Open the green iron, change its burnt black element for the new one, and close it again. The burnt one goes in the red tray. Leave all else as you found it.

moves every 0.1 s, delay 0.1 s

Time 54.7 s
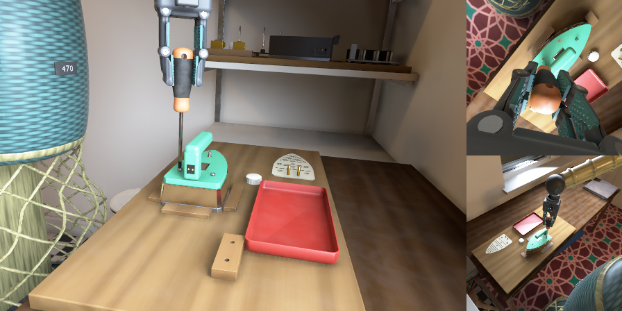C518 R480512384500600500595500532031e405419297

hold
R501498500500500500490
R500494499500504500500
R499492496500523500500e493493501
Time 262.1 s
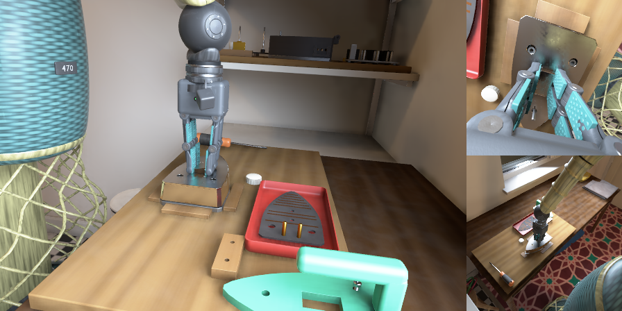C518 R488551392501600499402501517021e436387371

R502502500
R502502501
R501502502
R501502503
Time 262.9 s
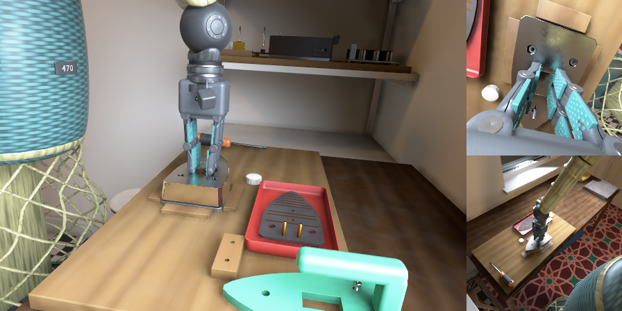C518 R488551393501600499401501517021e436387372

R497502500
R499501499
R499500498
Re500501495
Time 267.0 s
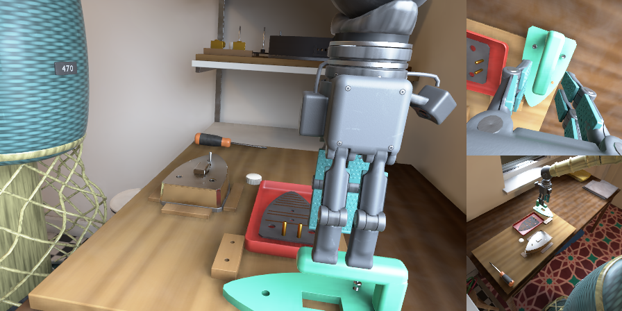C518 R528542320501600499485499401048e423426302

R500508500
R500515500500501500500e504509497
R500519501
R500519500
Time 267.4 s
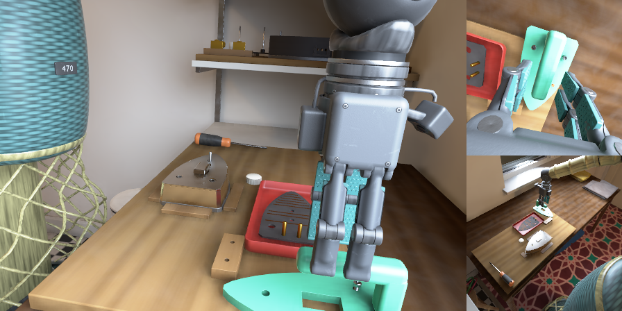C518 R528546319500600499484499401048e424428302

R500513501
R500505501500500499460
R499501501500500499460
R499500500500500500460
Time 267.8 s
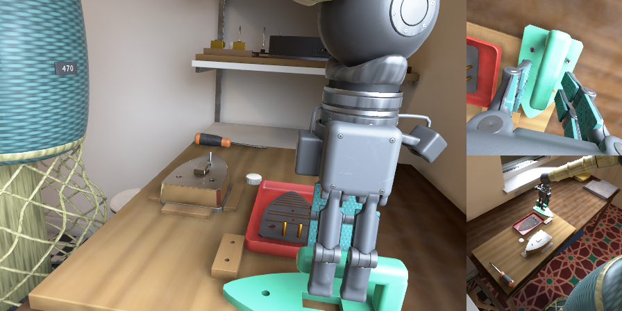C518 R528551320501600499484499401041e426431302

R500499500500500500468
R501500500
hold
R500498501
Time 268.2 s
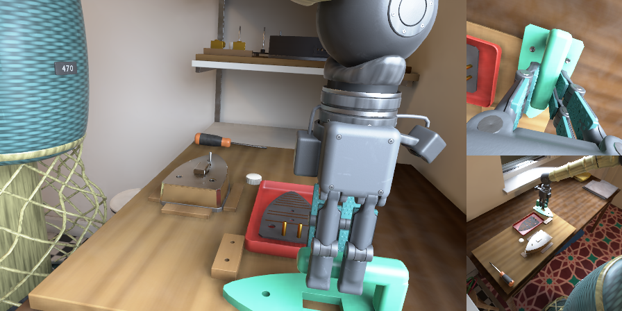C518 R528551319501600499484499401025e426431301

R500491501
R500482502500501500500
R496474508500504500500e491487502
R491472516500509500500e490481505
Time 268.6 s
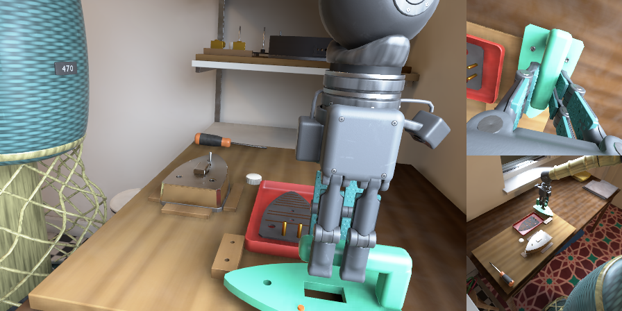C518 R527546320501600499482499402025e425429302

R485479526500516500500e492476511
R481487536500522501500e496473516
R478493540500525501500e498473520
R478494541500525500500e499472522
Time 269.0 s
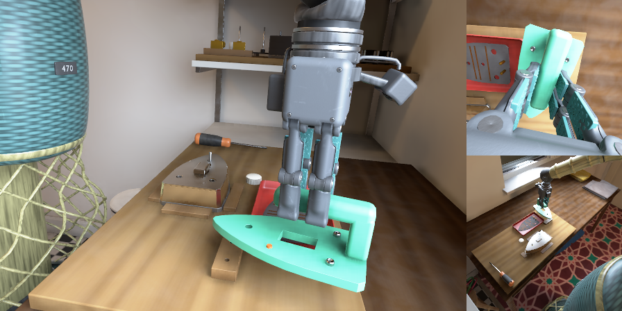C518 R521538333501600499457499410025e421419306

R477495540501525500500
R478495540501525500500
R478495540500525501500
R478495540500524501500e502474532
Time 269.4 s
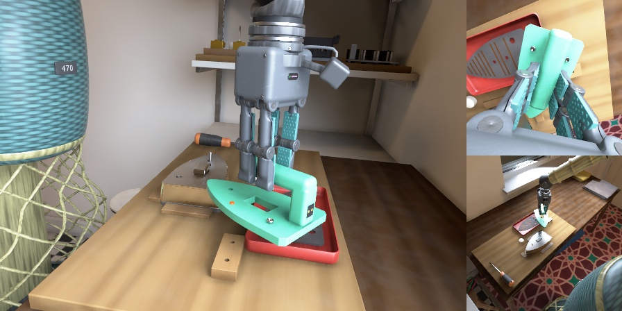C518 R511537350501600499426500433025e421406317

R478495540500524500500e501475532
R478495539501525500500e501474536
R478495540501525500500e501474540
R478495541500524500500e501475543
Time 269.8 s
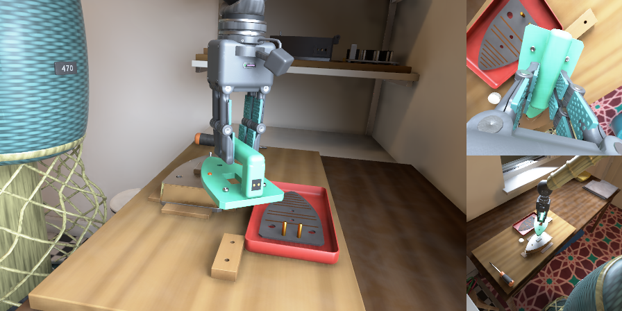C518 R501535367501600499406500465025e422394333

R478495540500524500500e500476545
R478495539500524500500e499478545
R480497534500522501500e499483541
R484499528501518500500
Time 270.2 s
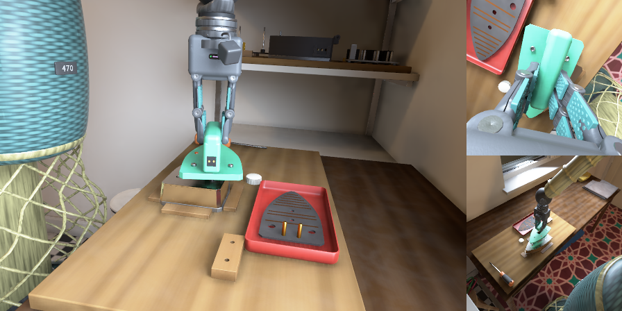C518 R492533384501600498400501501025e422383353

R490502519501512500500
R494503511500506500500
R498502505500503500500
hold
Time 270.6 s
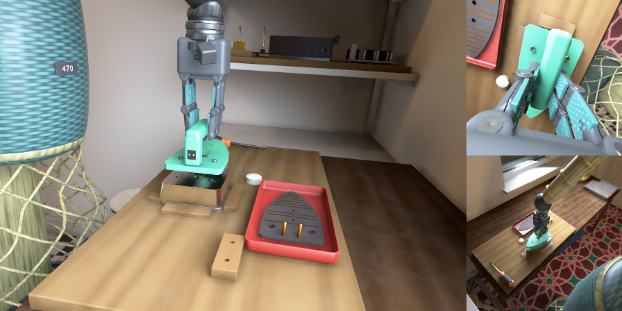C518 R488535392501600498401501517025e423379365

hold
hold
R500501501
R500503501500499500500
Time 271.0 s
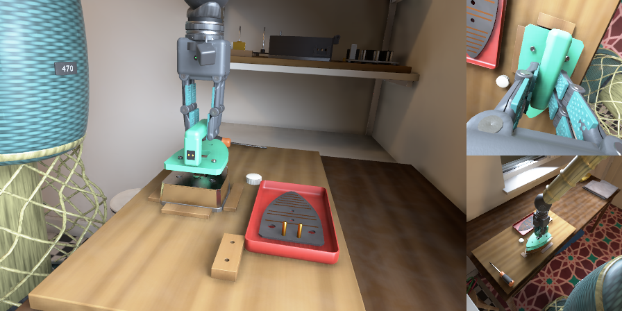C518 R488535392501600499402501518025e423379365

R500505501
R500508500
R500510500
R500511500
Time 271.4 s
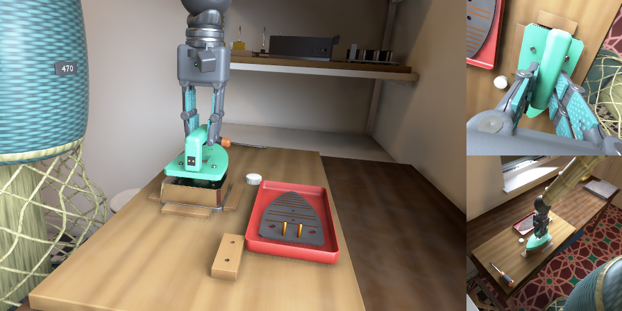C518 R488538392501600499401501517025e425380366

R500509500
R500510500
R500511500
hold
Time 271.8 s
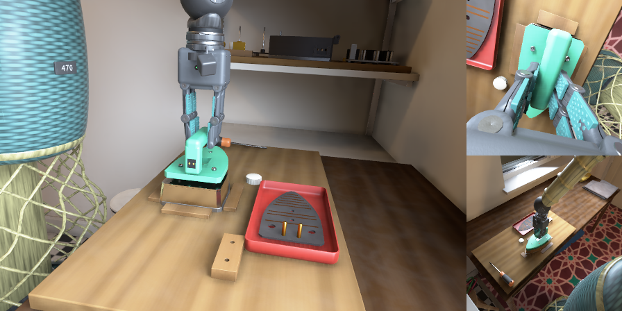C518 R488538392500600498401501517025e426381367

hold
R500506500
R499502499e500502493
Re500502493
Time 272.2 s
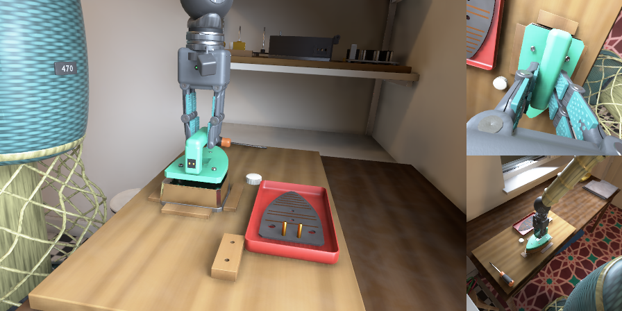C518 R488538392501600498401501517025e426381367

R499502498
R500502498
R501502499
R502502500
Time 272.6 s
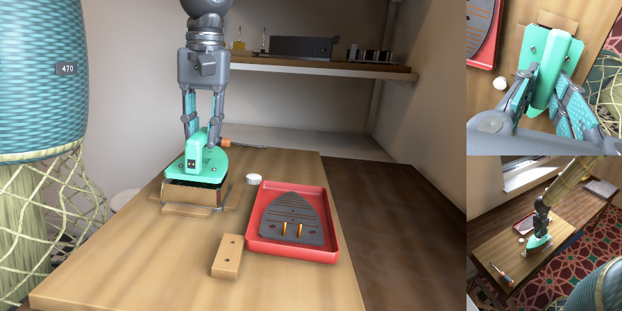C518 R488538392501600499401501517025e426381365

R502501501
R501501502
hold
R500501502
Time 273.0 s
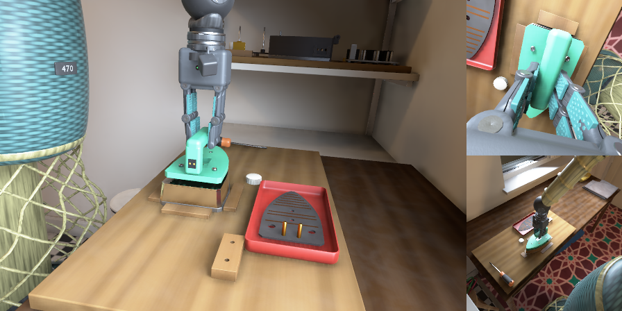C518 R488538392500600498401501517025e426381366

R499501502
R498501501
hold
R497502500
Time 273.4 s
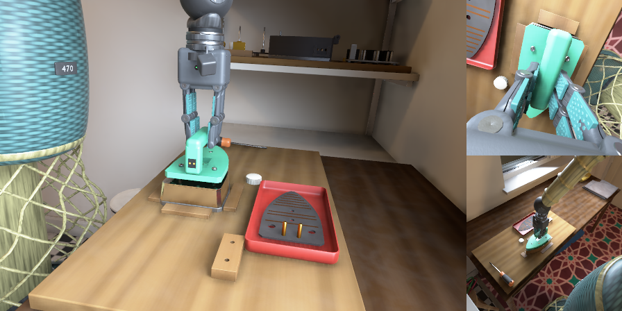C518 R488538392501600498401501517025e426381367

R498502499
R498502498
hold
R501500498
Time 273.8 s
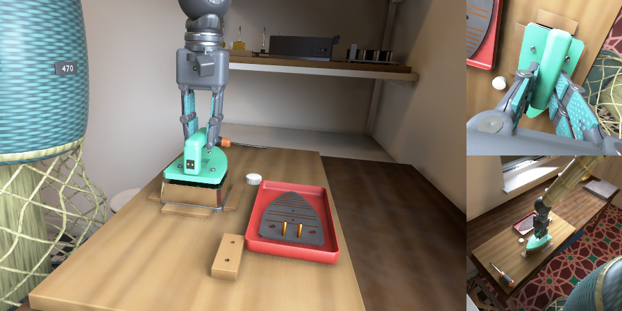C518 R488539392501600499401501517025e426381366

hold
R501499501
hold
R500502502
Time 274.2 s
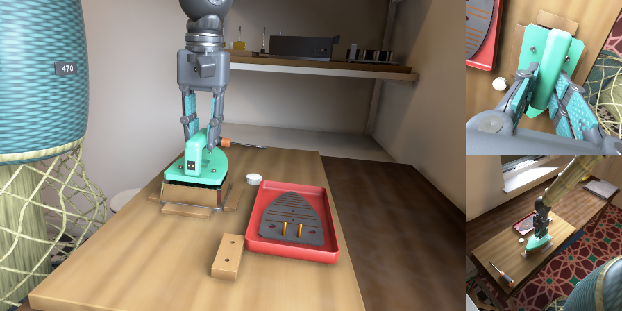C518 R488539392501600499401501517025e426381366

R500505501
R500505500
R500503500
hold
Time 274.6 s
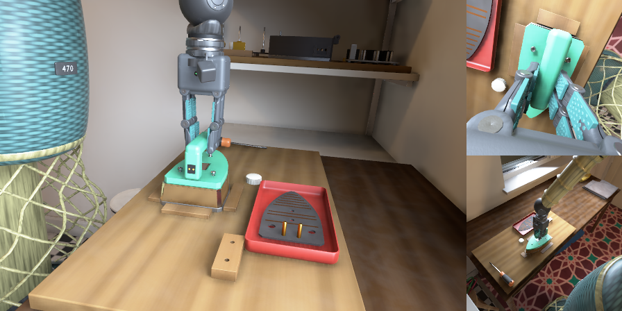C518 R488541392501600498401501517025e428382367

hold
hold
R500502500501500500523
hold
hold
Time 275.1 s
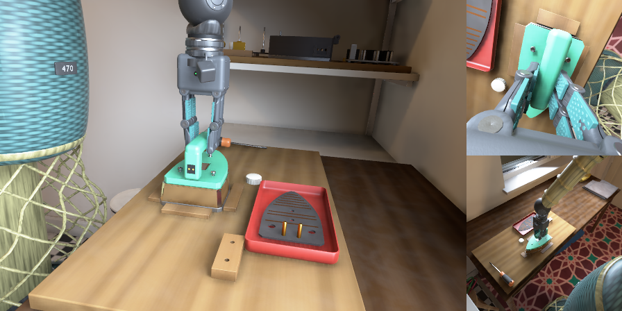C518 R488541392501600499401501517030e428382367

hold
R500498501
R500489501
R500479502
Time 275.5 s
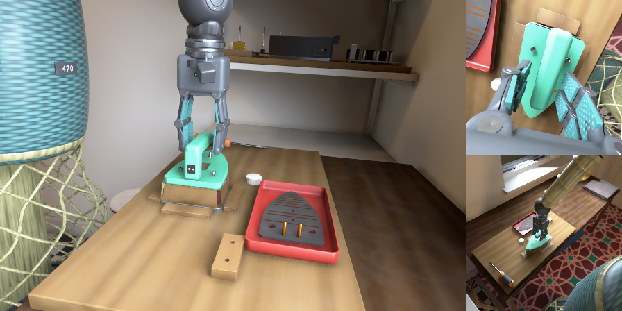C518 R488541392501600499401501517048e428382366

R499472508500495500500
R499473517500489500506e484492493
R499487529500483500500e498499498
R500501538500477501500e511505505
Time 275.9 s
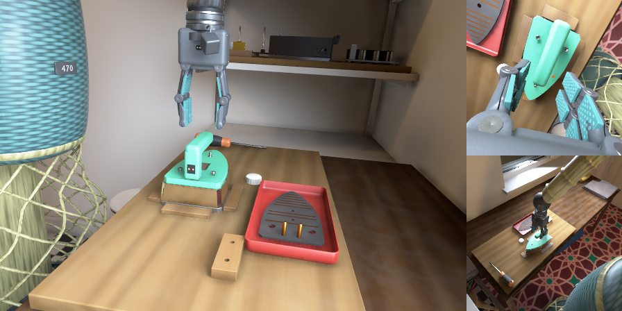C518 R488530397501600499400501506055e420378364

R499508543500475501500e519509509
R499509543500475500500e520510509
R498510542501474500500
R499510541501475500500
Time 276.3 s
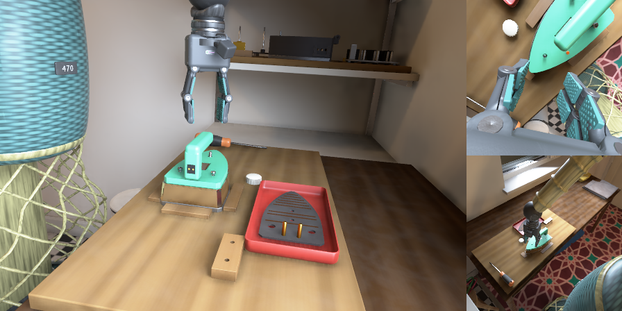C518 R487533416501600499405500468054e427381368

R499509542501475500500e521512513
R498509543500475500500e522514512
R498510542500475500500
R499510541501475500500
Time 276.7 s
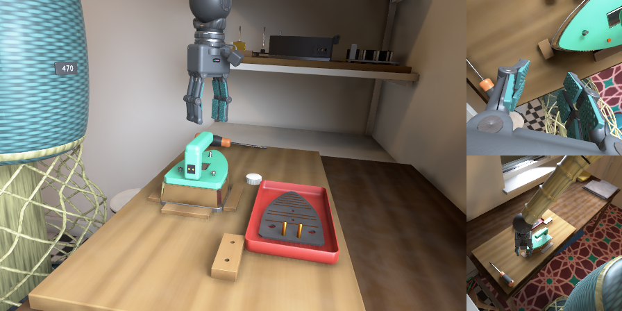C518 R487537434500600499424500435054e436386374

R499509542501475500500
R498509542501475500500e523518514
R499509542501475500500e523520513
R499510540501475500500e522520516
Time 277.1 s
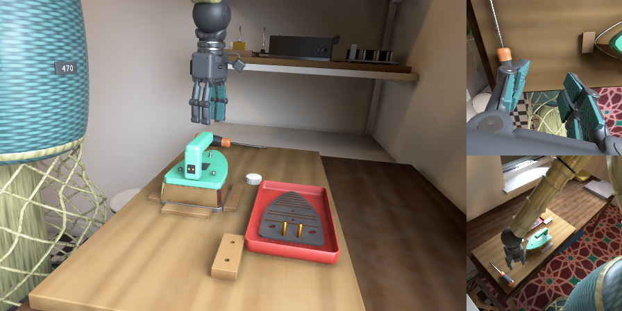C518 R487541452500600500454500411054e446393381

R499511537500477500500e520519517
R499512533500481500500
R499513523501487500500
R499512514501492500500
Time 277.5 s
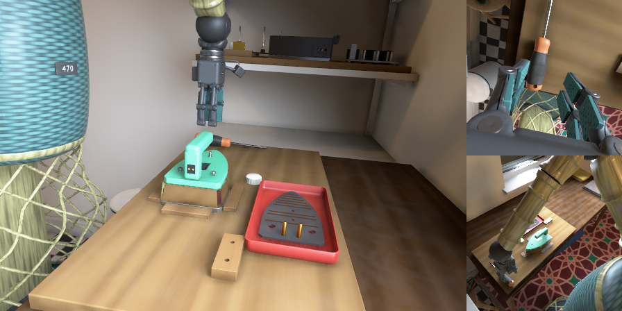C518 R486547468500600499484499401054e455401389

R500506506501496500500
hold
hold
hold
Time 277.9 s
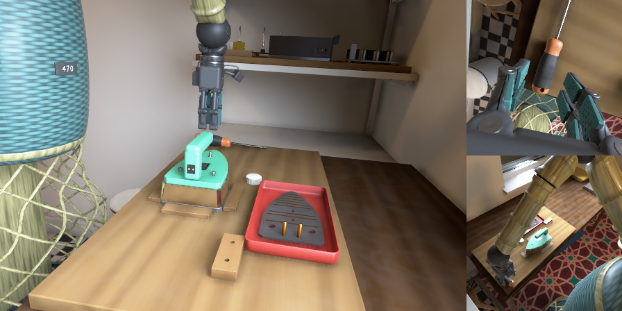C518 R486549470500600500490500401054e458404392

R500511499
R501522499e509510511
R501527500e511513513
R501526500e509512513
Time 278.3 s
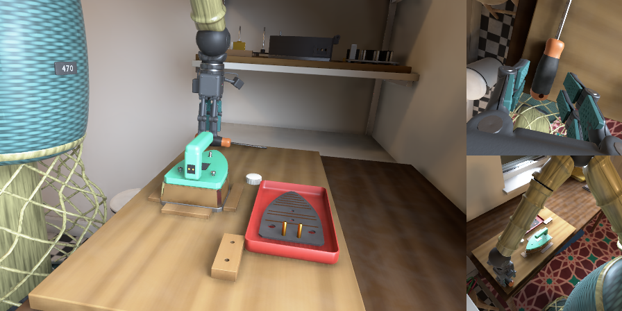C518 R486555470499600500490500401054e460407394

R499517500500500499500e506508510
R500507499
R500502499
hold
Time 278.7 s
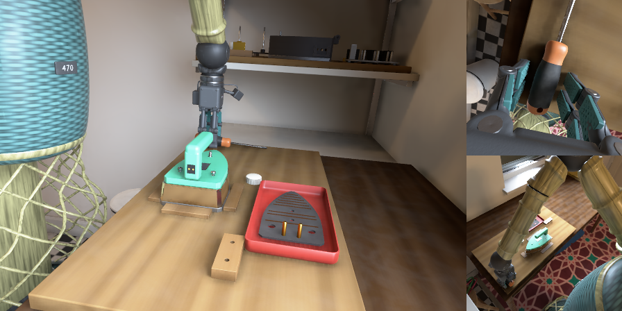C518 R487562470500600500490500401054e463410397

hold
R500500501500500500460
R500500501500500500460
R500500500500500500460
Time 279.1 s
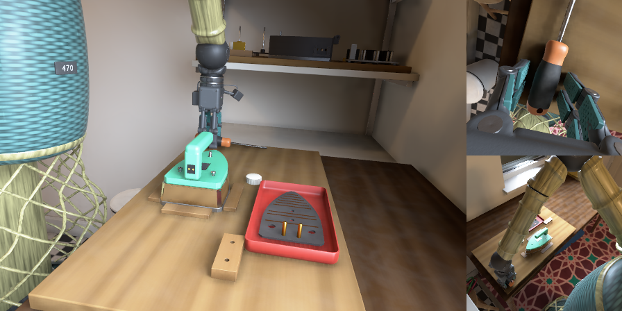C518 R487562470500600500490500401054e463410398

R500499500500500500462
R499498500
R499489500
R498479498500500501500
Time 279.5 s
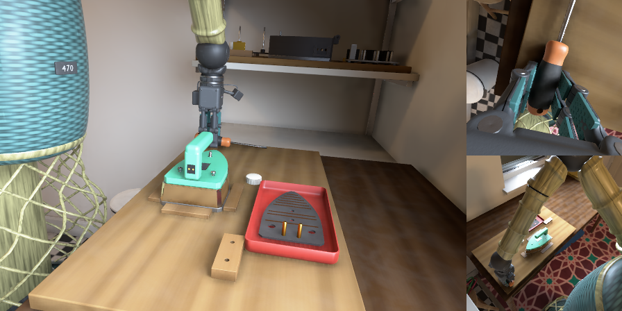C518 R486561470500600500490500401032e463410398

R491473487500501506500
R482473476501501512500e498504444
R476477468502501516500e500513434
R472480465502501518500e500517434
